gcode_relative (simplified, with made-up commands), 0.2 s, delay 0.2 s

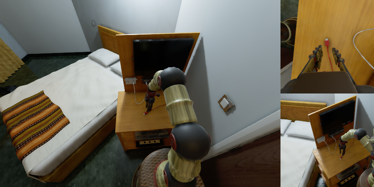R 588 -76 854, -3 9 -100, 100 9 -2, 37. Base. Camera 53 168 1741, 63 -19 -75, -29 -96 0

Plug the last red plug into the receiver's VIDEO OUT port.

G91 G1 X-0.9 Y0.4 Z-15.2 A0.3 B-0.3 C0.2 S36.8
